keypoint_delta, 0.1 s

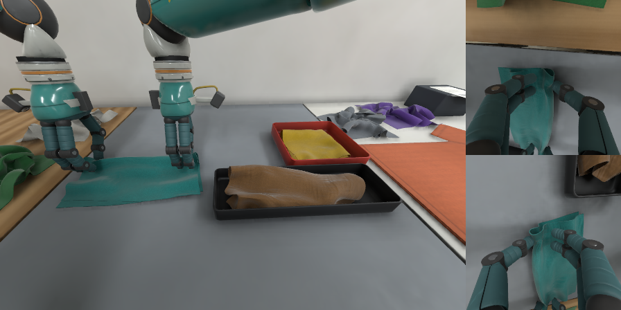R -97 219 274, 1 98 -18, 5 -18 -98, 25, tips 0 -23 145, 12 21 146, -12 19 146. L -293 219 263, 1 99 -17, -6 17 98, 24, tips 0 22 146, 12 -19 147, -12 -19 147. Base. Head 0 38. Camera 247, 0 62 79, 100 0 0

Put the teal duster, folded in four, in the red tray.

R499498499500502519501501495t500495500i500506500m500508500 L500499500499502518501500492t500505500i500492500m500493500 B500500500
